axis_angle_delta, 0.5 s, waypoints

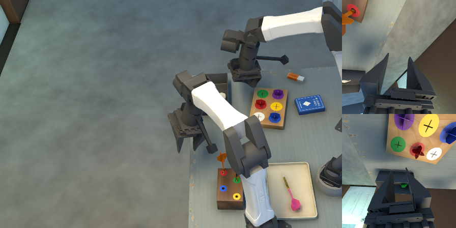R 401 -170 95, 16 9 -98, -76 64 -7, 33. L 385 228 157, 27 22 -94, 51 79 33, 50. Camera -246 841 1323, 49 -45 -75, -77 -62 -13

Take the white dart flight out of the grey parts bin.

right position: 6.9 4.6 -0.1; rotation: -0.02 -0.15 -0.99 18.7
left position: -1.2 -4.8 2.0; rotation: 0.37 -0.44 -0.82 20.9; gripper: 4.0
